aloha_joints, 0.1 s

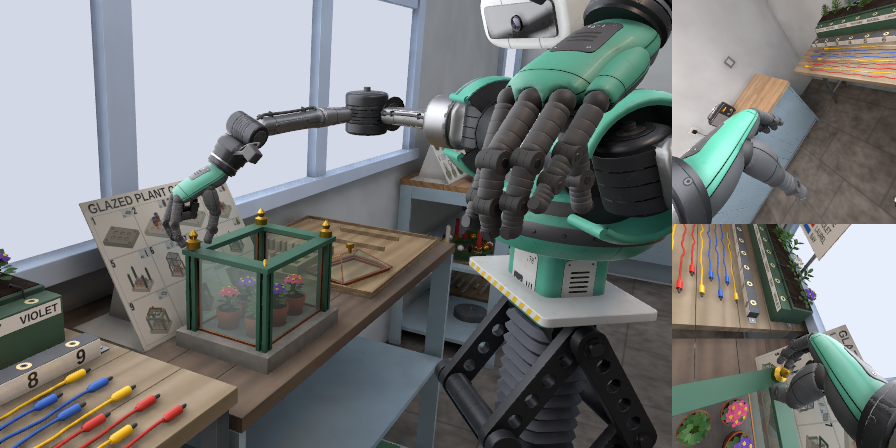R joints 92 56 -95 96 70 -55 34, 570 -225 214, -1 -2 -100, 98 22 -2, 32, tips 15 23 124, 24 71 126, 7 70 125, -10 40 64, -22 40 57. L joints 67 122 -35 120 99 -80 32, 299 484 450, 0 1 -100, -91 -42 0, 96, tips 15 12 123, 21 -106 124, 4 -106 125, -13 -107 122, -28 -104 102. Torso joints 368. Base. Camera 528 887 550, -19 -95 -26, -98 18 5
[1.170, 2.132, -0.614, 2.089, 1.733, -1.400, 0.557, 1.00, 0.015, 0.012, 0.123, 0.021, -0.106, 0.124, 0.004, -0.106, 0.125, -0.013, -0.107, 0.122, -0.028, -0.104, 0.102, 1.613, 0.980, -1.653, 1.679, 1.226, -0.961, 0.592, 0.34, 0.015, 0.023, 0.124, 0.024, 0.071, 0.126, 0.007, 0.070, 0.125, -0.010, 0.040, 0.064, -0.022, 0.040, 0.057, 0.368, 0.000, 0.000, 0.000]

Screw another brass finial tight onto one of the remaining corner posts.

[1.169, 2.132, -0.613, 2.089, 1.732, -1.400, 0.557, 1.00, 0.015, 0.012, 0.123, 0.021, -0.106, 0.124, 0.004, -0.106, 0.125, -0.013, -0.107, 0.122, -0.028, -0.104, 0.102, 1.555, 0.983, -1.578, 1.546, 1.594, -0.889, -0.086, 0.34, 0.015, 0.023, 0.124, 0.024, 0.071, 0.126, 0.007, 0.070, 0.125, -0.010, 0.040, 0.066, -0.021, 0.040, 0.059, 0.368, 0.000, 0.000, 0.000]
